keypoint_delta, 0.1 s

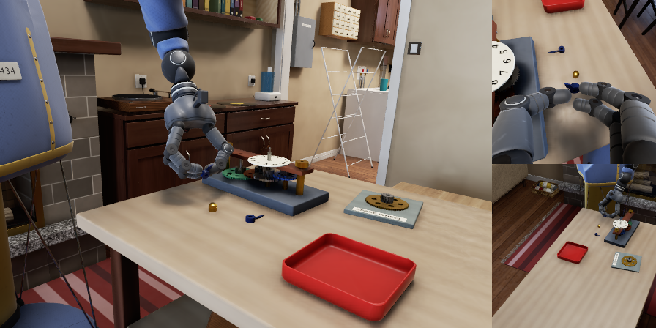R -78 221 731, 28 80 -53, -87 -2 -49, 6, tips 0 -16 159, 15 17 160, -15 9 159. Camera 278, 1 26 97, 100 -4 0

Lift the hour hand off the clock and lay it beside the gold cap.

R477528503508476474517475478t500502499i500497498m500500500
